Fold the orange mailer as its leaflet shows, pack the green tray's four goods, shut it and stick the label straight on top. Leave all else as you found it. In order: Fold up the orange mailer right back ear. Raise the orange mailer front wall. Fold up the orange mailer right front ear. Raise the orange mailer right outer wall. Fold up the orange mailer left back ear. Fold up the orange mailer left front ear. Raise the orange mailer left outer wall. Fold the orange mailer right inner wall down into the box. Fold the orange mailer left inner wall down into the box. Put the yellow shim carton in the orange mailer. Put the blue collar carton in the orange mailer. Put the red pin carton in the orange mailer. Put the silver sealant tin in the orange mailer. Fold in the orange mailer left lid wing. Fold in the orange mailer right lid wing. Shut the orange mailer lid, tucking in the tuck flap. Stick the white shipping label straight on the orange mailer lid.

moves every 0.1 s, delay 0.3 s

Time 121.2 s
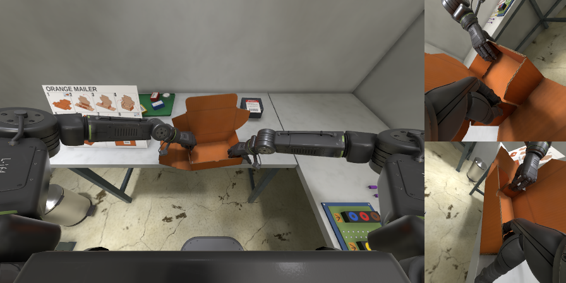C552 R530639337519598507409515539081t513490603i517590604m504590605r490590602l477588586e601560293 L471635349497597523401501485000t512468604i520459605m505459604r492464547l482465543e400554298 E500552

R503495523501478498500
R502495525502478497500r499498500
R501495524503479497500
R501497517502485498500
Rm499499500
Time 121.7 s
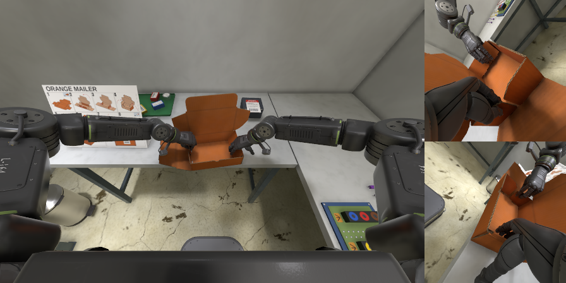C552 R533636345519598511402519508081t513490603i517590604m504590605r490590603l477588586e596558297 L471635349497597523401501485000t512468604i520459605m505459604r492464547l482465543e400553298 E500552

Rr500501500
Ri500499501m499498501
hold
Ri500498501r500501500
R499501501500500500500t500510501m500499500r500495500l500496502
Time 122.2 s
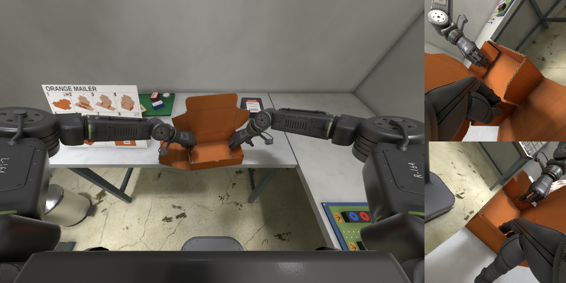C552 R533635350519597516402520492081t513490603i517590604m503591605r489589602l477588586e594559299 L471635349497597523401501485000t512468604i520459605m505459604r492464547l482465543e400553298 E500552

R498503501500499501500t500515501r500489500l500492504
R497504501501499502500t500515501r500489500l500492504
R496504502501499503500t500512500r500502500l500494503
R496504502501499504500t500512500l500493502
R496504501501499504500t500504500i500497501m500498500r500499500l500502499
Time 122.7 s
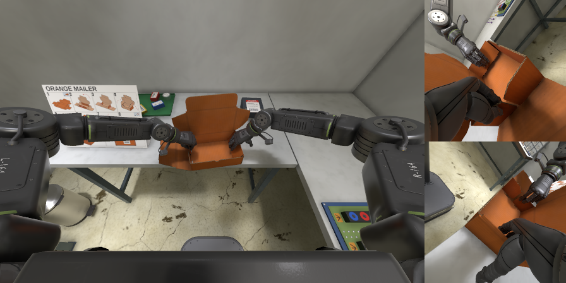C552 R533635350519597516402520492079t513498605i518589604m503590605r489586602l477584588e594560299 L471635349497597523401501485000t512468604i520459605m505459604r492464547l482465543e400553298 E500552

R496504501501499504500t500505500i500494502m500496501r500499500l500505498
R496503501501499503500t500506499i500492502m500493500l500505498
R496504502500499503500t500507499i500492501m500493500r500499500l500499501
R496504502500499503500i500493501r500499500
R496504502501498504500t500504500i500493500m500496500l500496502
